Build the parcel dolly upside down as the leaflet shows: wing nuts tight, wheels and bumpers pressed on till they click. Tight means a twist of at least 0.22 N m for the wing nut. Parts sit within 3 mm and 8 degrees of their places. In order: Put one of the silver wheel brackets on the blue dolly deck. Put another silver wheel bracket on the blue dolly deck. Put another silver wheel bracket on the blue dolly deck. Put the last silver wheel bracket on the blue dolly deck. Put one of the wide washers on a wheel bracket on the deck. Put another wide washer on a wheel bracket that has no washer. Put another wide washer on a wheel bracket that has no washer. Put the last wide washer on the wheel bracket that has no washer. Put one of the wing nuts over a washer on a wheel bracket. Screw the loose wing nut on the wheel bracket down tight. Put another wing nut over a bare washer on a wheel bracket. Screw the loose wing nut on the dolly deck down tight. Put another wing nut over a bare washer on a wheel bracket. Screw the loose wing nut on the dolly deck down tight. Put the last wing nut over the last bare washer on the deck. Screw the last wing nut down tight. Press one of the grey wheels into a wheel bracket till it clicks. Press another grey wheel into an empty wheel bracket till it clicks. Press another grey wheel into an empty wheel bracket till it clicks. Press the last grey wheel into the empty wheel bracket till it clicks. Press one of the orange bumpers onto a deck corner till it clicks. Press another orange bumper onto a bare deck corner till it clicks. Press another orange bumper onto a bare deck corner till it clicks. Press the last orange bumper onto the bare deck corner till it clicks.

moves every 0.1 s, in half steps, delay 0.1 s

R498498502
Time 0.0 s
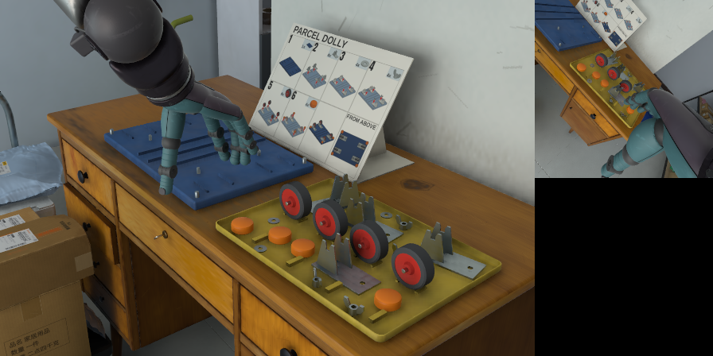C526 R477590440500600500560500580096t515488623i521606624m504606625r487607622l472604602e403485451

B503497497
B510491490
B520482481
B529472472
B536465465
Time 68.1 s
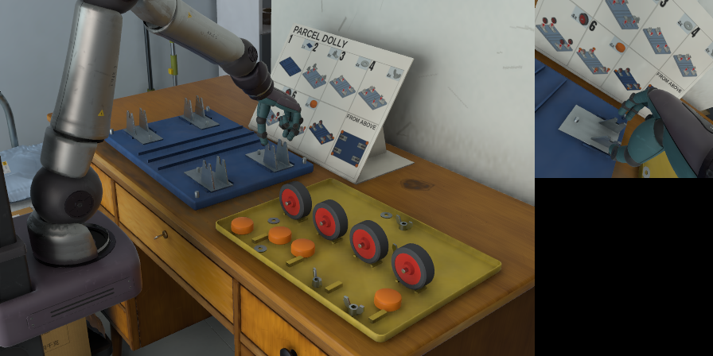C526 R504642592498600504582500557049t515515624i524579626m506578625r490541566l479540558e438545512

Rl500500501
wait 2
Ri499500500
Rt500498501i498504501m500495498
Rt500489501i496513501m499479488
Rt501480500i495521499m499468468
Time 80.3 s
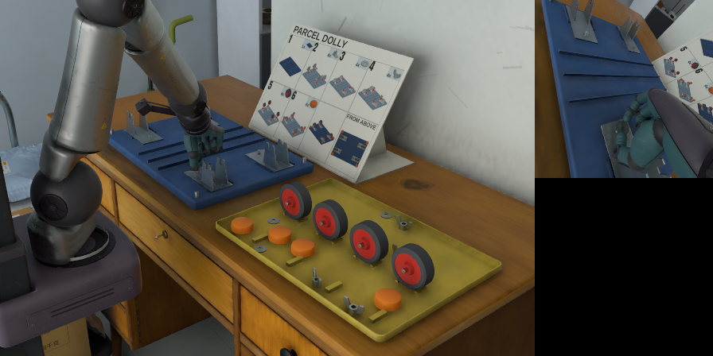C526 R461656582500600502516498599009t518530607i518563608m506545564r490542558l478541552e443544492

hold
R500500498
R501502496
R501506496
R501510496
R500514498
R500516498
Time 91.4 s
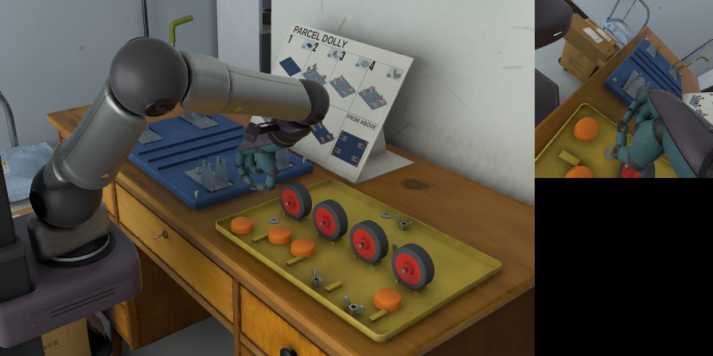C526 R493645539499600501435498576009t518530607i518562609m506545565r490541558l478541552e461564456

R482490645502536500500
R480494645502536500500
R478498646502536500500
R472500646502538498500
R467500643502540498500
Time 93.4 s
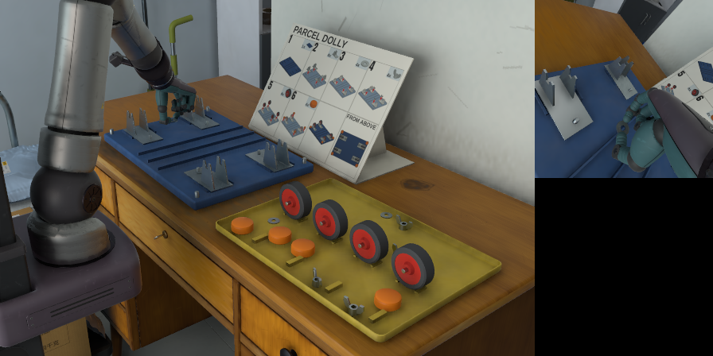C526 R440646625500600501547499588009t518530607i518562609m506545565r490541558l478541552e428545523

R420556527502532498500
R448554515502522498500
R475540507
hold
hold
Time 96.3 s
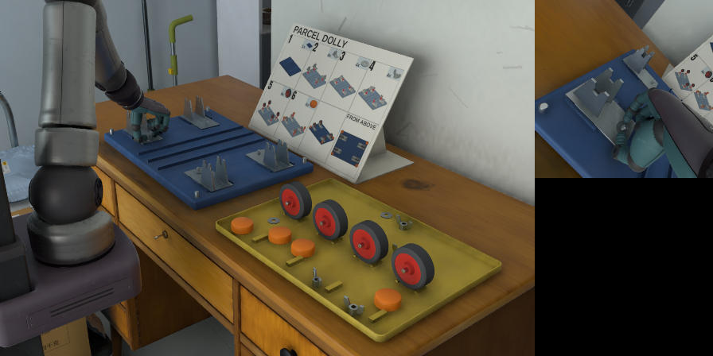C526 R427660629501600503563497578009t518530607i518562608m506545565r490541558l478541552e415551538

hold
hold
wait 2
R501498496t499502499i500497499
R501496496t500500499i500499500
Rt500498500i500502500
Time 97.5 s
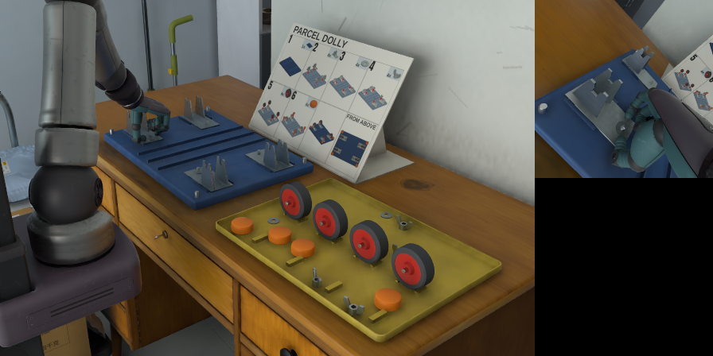C526 R427660629501600502563497578018t517524607i517569608m506543568r490541560l478541554e416551538

R500494498m500500504l500500503
R501476496r500500502l500500502
R505452491500502500500m500500501r500500502l500500502
R517424476500510500500m500500501
R532408458500518500500r500501501
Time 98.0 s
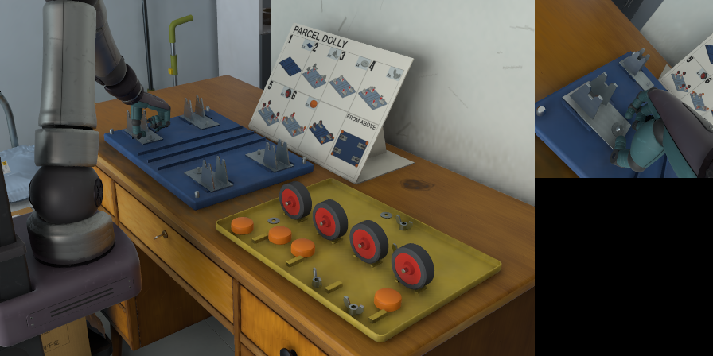C526 R428655629501600502564497577017t517524607i517569608m506543574r490539565l479539559e416550536

R551412434500530500500r500501501
R566428416500538500500
R576450403500544500500
R580468398500548502500
R583482394498548500500
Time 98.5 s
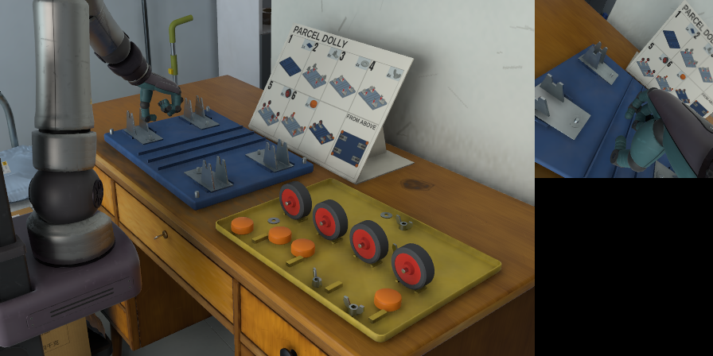C526 R439641615502600503579497561017t517524607i517569608m506543574r490540566l479539559e417543520

R583492394498550500500
R585496392498550500500
R583498392498550500500
R585498392498548500500
R585500394498548500500
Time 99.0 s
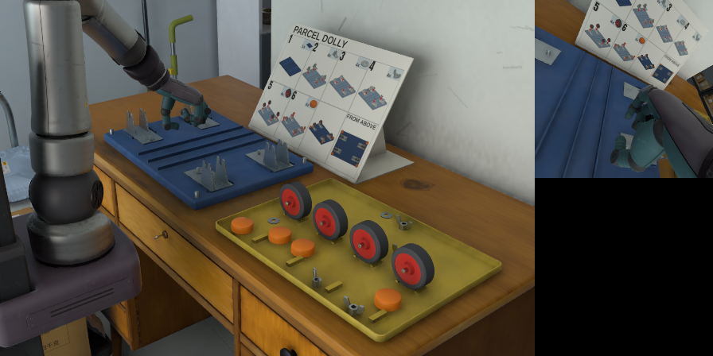C526 R455640594502600501595498531017t517524607i517569608m506543574r490540566l479539559e417541509

R583500394500550500500
R583500394500550500500
R583500392500550500500
R585498394498548500500
R585500392498550500500
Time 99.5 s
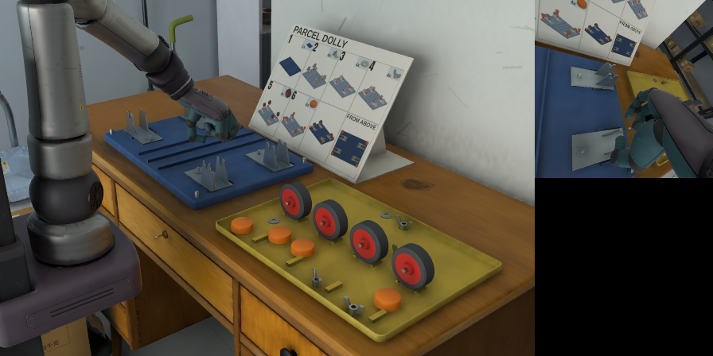C526 R472640573502600501600498498017t517524607i517569608m506543574r490540566l479539559e417540502

R585500392498550500500
R583504392500550500500
R583508392498548500500
R583522394498548500500
R580536398498548498500
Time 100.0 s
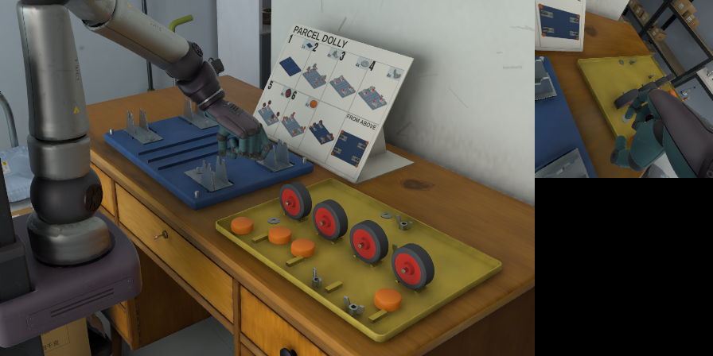C526 R489641552501600499594499465017t517524607i517569608m506543574r490540566l479539559e417540501

R571560409500542498500
R559578423500536498500
R540584445500524500500
R525576467
R510552483500506500500
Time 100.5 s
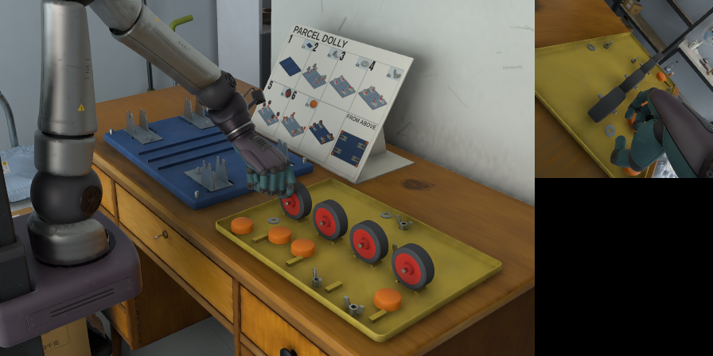C526 R501653537501600499582498442017t517524607i517569608m506543574r490540566l479539559e424542511

hold
hold
hold
hold
hold
R500514500
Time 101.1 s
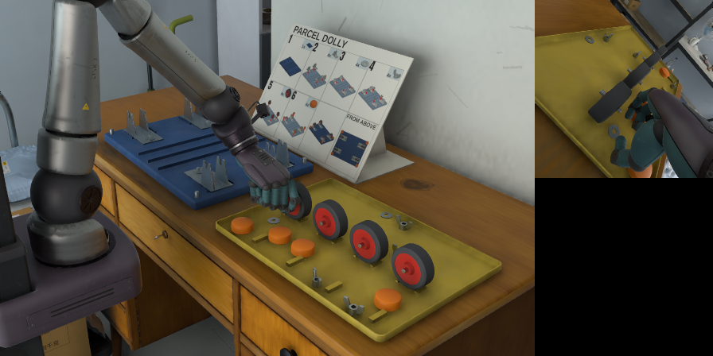C526 R502658536501600499581498441017t517524607i517569608m506543574r490540566l479539559e427543516

R500528500500502498500
R500540500
R498540500
R498528500
R498516498
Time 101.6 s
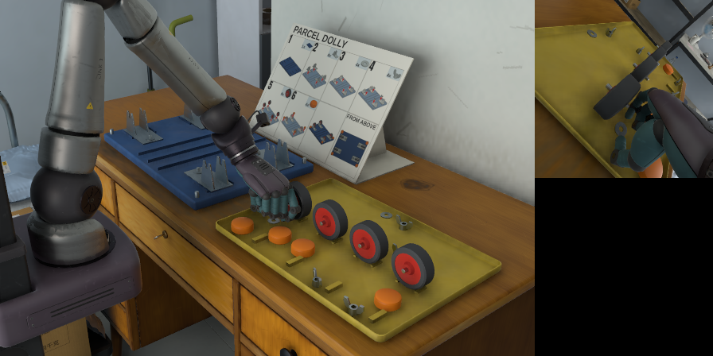C526 R502664536502600499580498440017t517524607i517569608m506543574r490540566l479539559e429545521

R500506498500500500500
hold
R500500498
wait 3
Rt501505500i501495500
hold
Ri500495500
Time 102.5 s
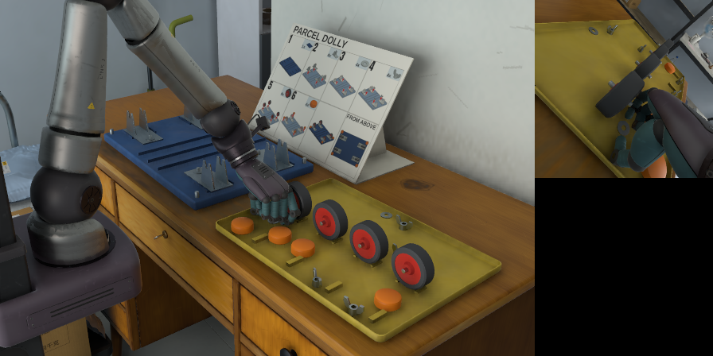C526 R502666536502600499580498440016t517525607i517568608m506543574r490540566l479539559e430546523

Rt500502500i500495500
Ri501495500
Rt500502500i501495500
Rt499500499i500499499
R498502498t500503498i500497498m500500497r500500498l500500498
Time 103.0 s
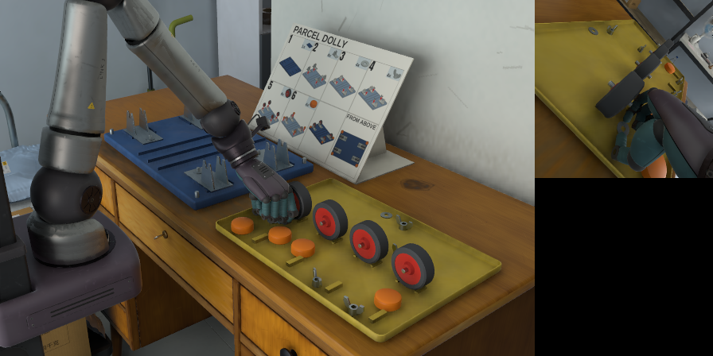C526 R502666536502600499580497440009t518529607i518562608m506543574r490540566l479539559e430546523

Rr500500497
Rt501504498i501495498m500500497l501500497
Rt500503499m500500497r500500497
Rm500500497r500500497l501501498
Rm500500497l500500498
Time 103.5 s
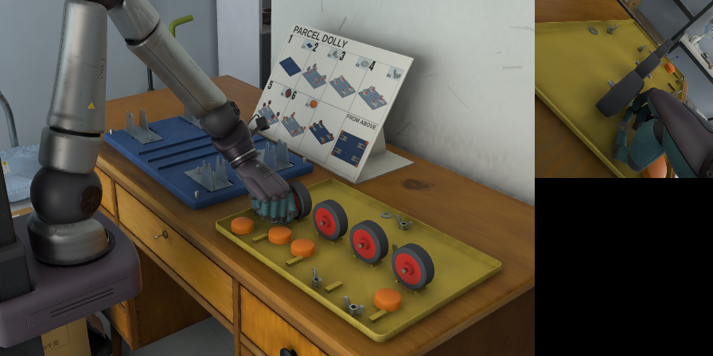C526 R502666536502600499580497440008t518530606i518563608m507543570r491540562l479539556e430546523

Rm500500497r499500497l500500498
hold
R500496498m500501498r500501498l500501498
R500476498
R500452498
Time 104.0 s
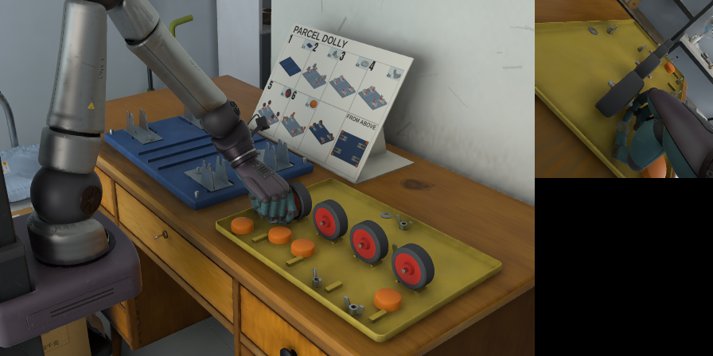C526 R502665536502600498580497440009t518530607i518562608m507544566r490540558l479540553e430545523

R500416500m500500499r499502499l500501499
R497390508
R494382531500504500500
R491390563500508500500
R487414595500512500500
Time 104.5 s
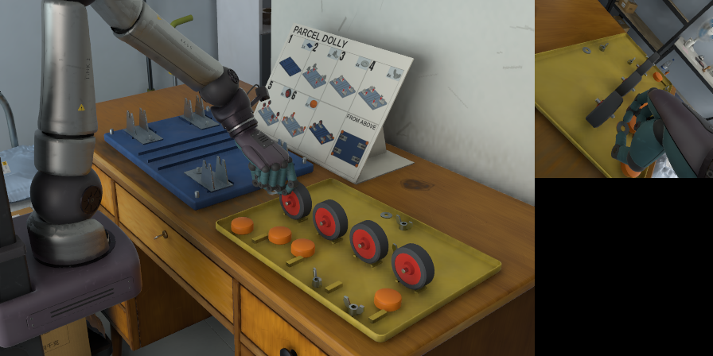C526 R502648539503600499580497440009t518530607i518562608m507544564r490542557l478541552e424542512

R486438619500514502500
R484462633500518502500
R483480641500518502500
R481490643500518500500
R481498643502518500500
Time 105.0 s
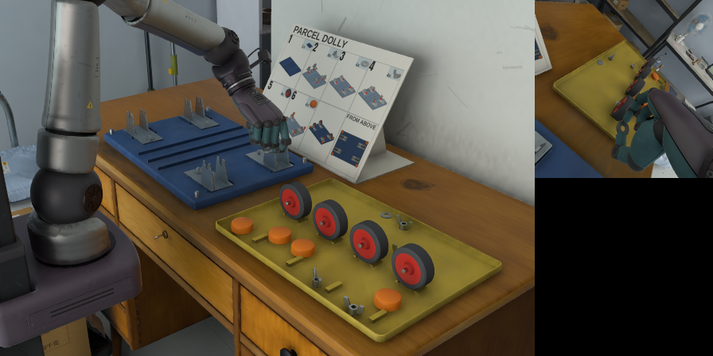C526 R500637563502600498573497431009t518530607i518562608m507544564r490542557l478541552e426544520

R481502643502518500500
R483508641502518502500
R481518641502518502500
R484534633502516500500
R485560611502514500500
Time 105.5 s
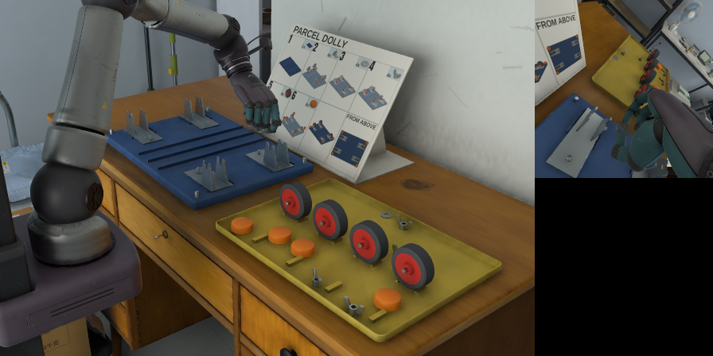C526 R496639592501600498563498423009t518530607i518562608m507544564r490542557l478541552e431554541

R488582585502510500500
R493588550
R497578524
R497552508
R498528500
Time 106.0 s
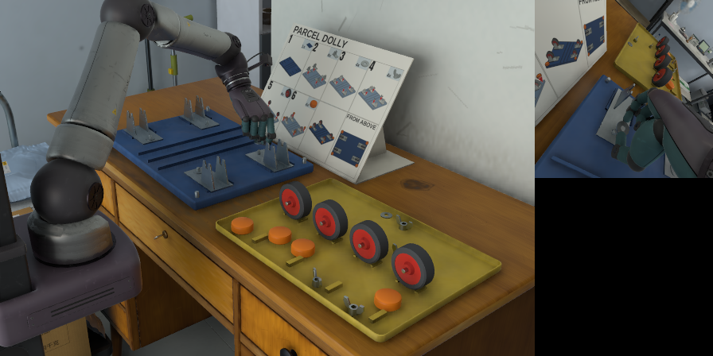C526 R494654606501600498559498419009t518530607i518562608m507544564r490542557l478541552e434567556

hold
hold
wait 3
R501500496
R501502496
R501506496
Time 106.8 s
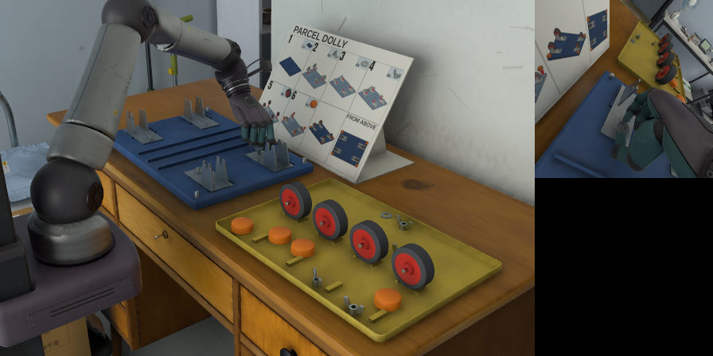C526 R494656606501600499559499419009t518530607i518562608m507544564r490542557l478541552e435569557

R501510496
R500512498
R500514498
R500514498
R500514498
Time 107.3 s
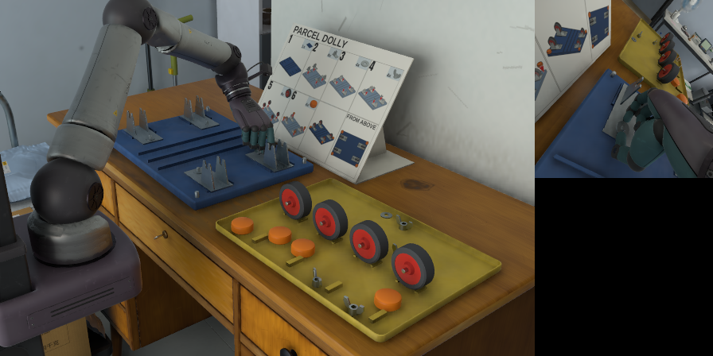C526 R495659606501600499559498419009t518530607i518562608m507544564r490542557l478541552e435569558

R498510498
hold
hold
Ri500496499
R498500498t500501500i500499500
Rt500499500i500501500
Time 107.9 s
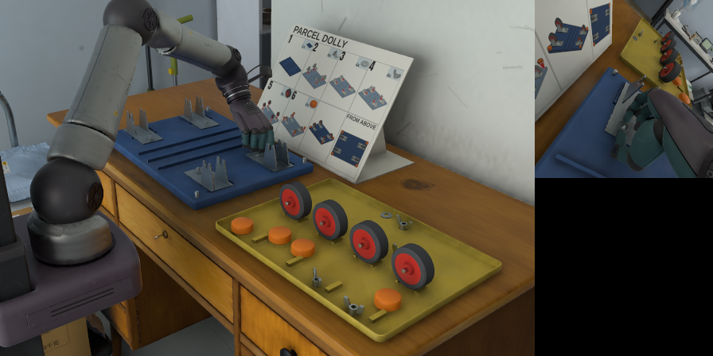C526 R495660606501600499559499419009t518530607i518562608m507544564r490542557l478541552e435570559

Rt500496501i500504500
Rt499494501i499507500m500500501
Rt499493500i499508500m500499505r500498503l501498503
Rt499494500i499506500m500500506r501497504
Rm500500506r500499507l500499505
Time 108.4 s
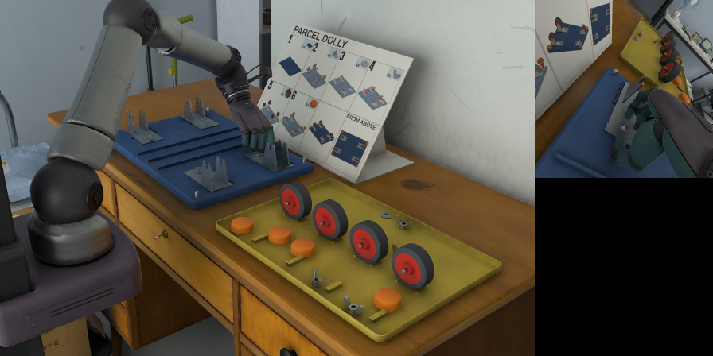C526 R494660606501600499559499419018t517524607i517570608m507543568r490541559l479540554e435570559

R501494496t499498500m500500505r500500505
R501474496t500502500l500500503
R505446493r500500502
R514412486502500500500t500503500i500498500l500500501
R526388473504500503500t499495500i499506500l500500501
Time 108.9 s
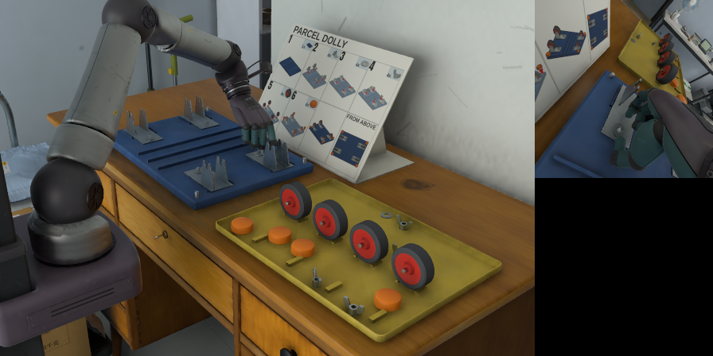C526 R495656606501600499559499419020t517523607i517572608m507543574r490540565l478539558e435569558

R547384454505500505500t498487509i498515513
R568394432507500507500t499484515i499518517l501500501e523452434
R586418415509500507500t502486515e531456432
R598442402511498508500t500493508
R603464397513498510500t500498502i500500501
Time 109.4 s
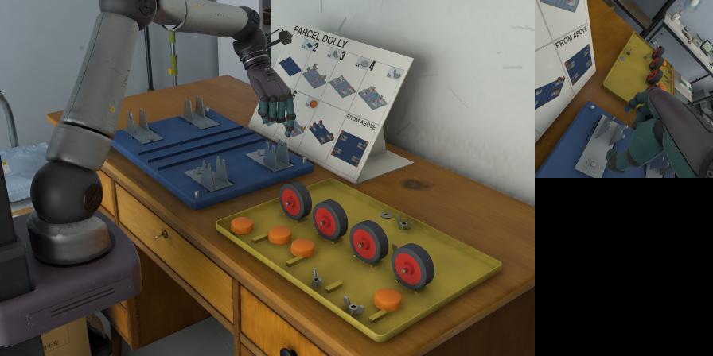C526 R506636595497600503559504419047t517505623i515591625m507543574r490540566l479539560e437560547

R607480393515498510500t500499501
R610490390515498510500
R612496390515498510500t499499500
R612500390513498508500
R610506390513498508500
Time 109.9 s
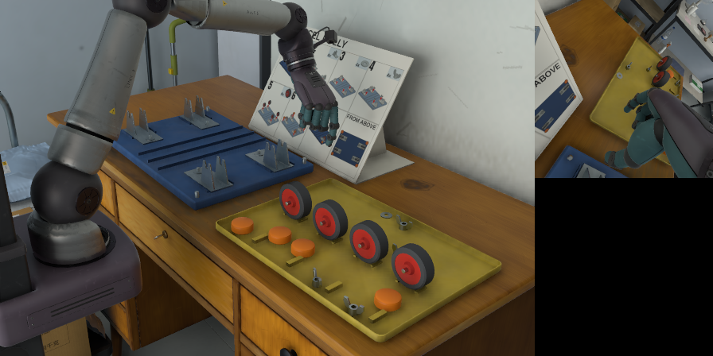C526 R527633575490599513560516421048t516504625i515590625m507543574r490540566l479539560e445555535

R610516392513498508500
R605532393513498510500
R594556404511500508500
R579578420509500505500
R554586445508500503500
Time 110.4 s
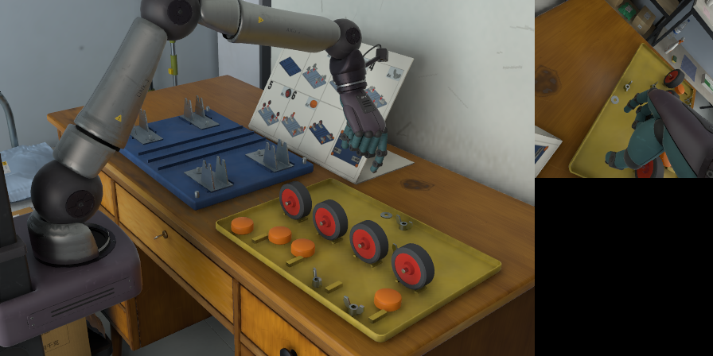C526 R548639555483596521559527424048t515504624i515590625m507543574r490540566l479539560e458559529

R533580466
R515556482
hold
R501510496500500500500
R498502498
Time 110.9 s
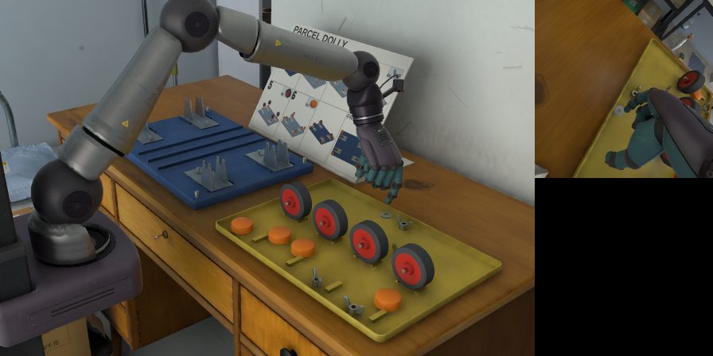C526 R554651549482596523559529425048t515504624i515590625m507543574r490540566l479539560e466563528

hold
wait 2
R500514502
R500528502
R500540502
R498540502
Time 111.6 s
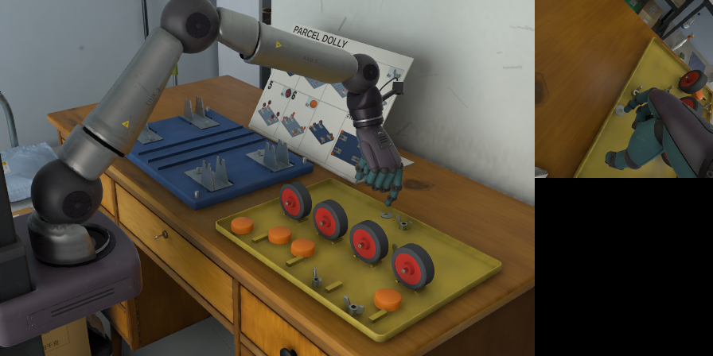C526 R554653550482596523559529425048t515504624i515590625m507543574r490540566l479539560e466564528

R498528500
R498516500
R489506505
R480504511e494496499
R471504518
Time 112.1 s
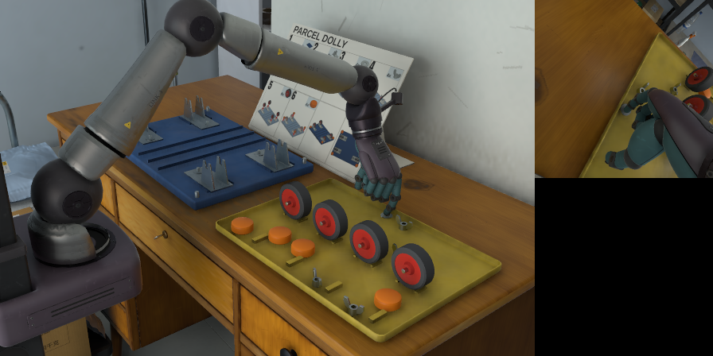C526 R554658550482596523559529424048t515504624i515590625m507543574r490540566l479539560e467566529

R467504524
R464504525
R467504524i500498501
R476504517i500497501
R485502510
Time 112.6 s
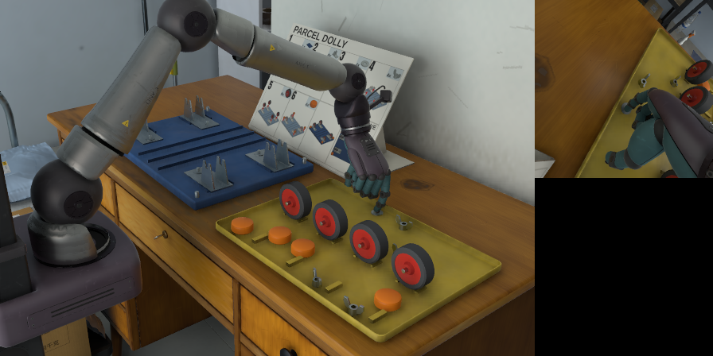C526 R548658554483596522559528424049t515504624i515592625m507543574r490540566l479539560e464564530

R491496505
R494488501t500501499i500495498
R496476499t501507493i500489484
R499464496t501511484i501490482
R503470492496500497500t500509485i501492487
